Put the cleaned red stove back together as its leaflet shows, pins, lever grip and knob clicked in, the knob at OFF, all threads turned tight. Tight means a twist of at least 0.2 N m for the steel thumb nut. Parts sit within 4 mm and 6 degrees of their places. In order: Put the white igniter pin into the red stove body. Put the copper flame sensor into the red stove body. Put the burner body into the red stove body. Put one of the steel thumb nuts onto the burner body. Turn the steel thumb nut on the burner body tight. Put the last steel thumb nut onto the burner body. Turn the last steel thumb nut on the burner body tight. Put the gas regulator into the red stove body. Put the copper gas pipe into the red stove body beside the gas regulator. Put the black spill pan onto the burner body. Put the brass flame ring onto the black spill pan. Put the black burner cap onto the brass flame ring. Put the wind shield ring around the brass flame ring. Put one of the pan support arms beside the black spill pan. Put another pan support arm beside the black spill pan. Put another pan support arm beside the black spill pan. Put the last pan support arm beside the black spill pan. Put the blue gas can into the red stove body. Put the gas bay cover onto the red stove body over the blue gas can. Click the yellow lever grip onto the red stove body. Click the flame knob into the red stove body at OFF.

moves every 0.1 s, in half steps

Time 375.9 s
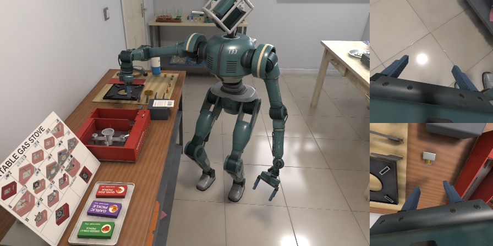C532 R420676608492600496539500408059e435640681 L613817553458584467439501579110e633702603

R525504516499464504500
R525504516497462503500
R525504516497462505500
R525504514497462505500
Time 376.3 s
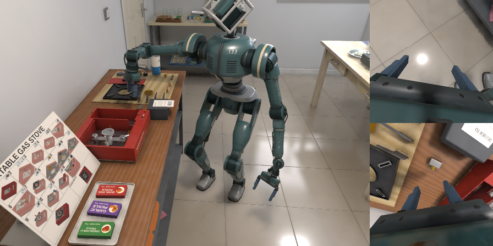C532 R425677611489599491562500422059e436639689 L613817553458584467439501579110e633702603

R525504514497462503500
R525504514497464503500
R525504516495464503500
R525504514495462503500
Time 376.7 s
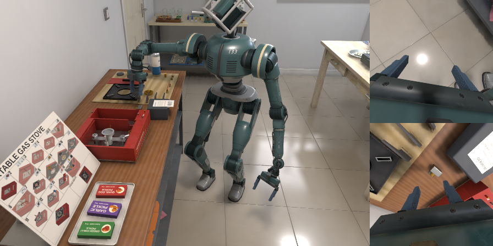C532 R430678614490598486581500441059e438636696 L613817553458584467439501579110e633702603

R525504514495462503500
R527504515495464503500
R527504515495464503500
R527504515496462501500
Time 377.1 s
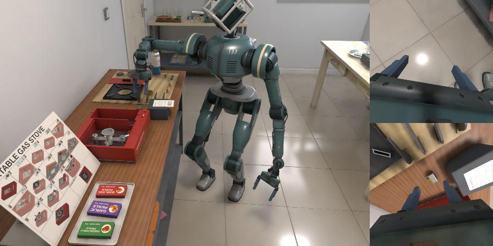C532 R436679617492598480594500465059e441632703 L613817553458584467439501579110e633702603

R525504514494462501500
R527504517494462501500
R525502514496466501500
R517502508498478500500
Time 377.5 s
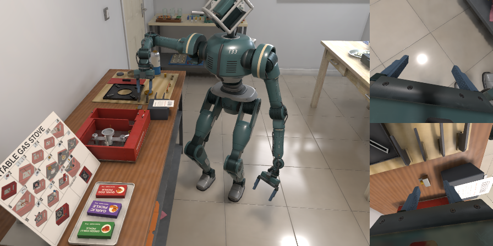C532 R441679620497597475599500488059e445627710 L613817553458584467439501579110e633702603

hold
hold
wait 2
R500498500
R500492500e501492502 L500492500e500492500
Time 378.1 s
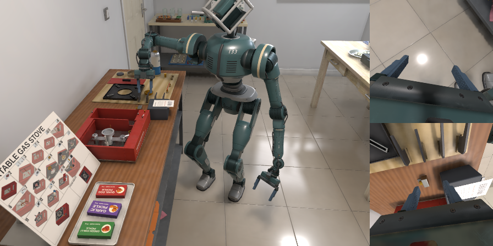C532 R442679621498597474600500492059e445626710 L613817553458584467439501579110e633702603

R500478500e501478502 L500478500e500478500
R500462500e501464502 L500462500e503462503
R500450500e501458502 L500450500e513454507
R500448500e500456500 L500446500e516452510
